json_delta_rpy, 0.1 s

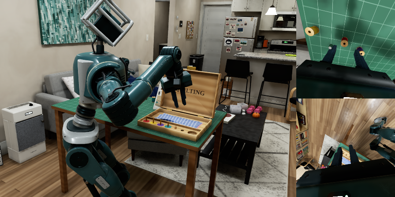R 321 -342 300, 30 13 -94, -95 5 -30, 22. L 249 700 104, -4 4 -100, -73 -68 0, 56. Base. Camera -40 -1192 594, 25 92 -29, 97 -25 3

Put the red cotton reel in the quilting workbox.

{"left": {"position": {"x": 0.7, "y": 2.1, "z": -12.0}}}
